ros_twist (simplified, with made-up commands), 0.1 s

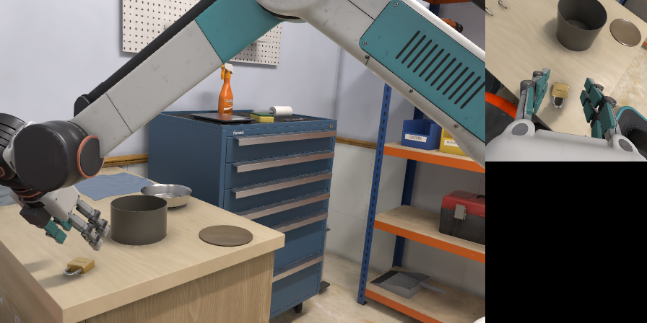R 759 241 80, 33 -57 -75, -86 -50 0, 68. Camera 17 552 390, 70 -69 -20, -69 -72 6

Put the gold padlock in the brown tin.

twist: {linear: {x: 0.008, y: -0.007, z: -0.030}, angular: {x: 0.00, y: 0.00, z: 0.00}}
gripper: {position: 0.064}
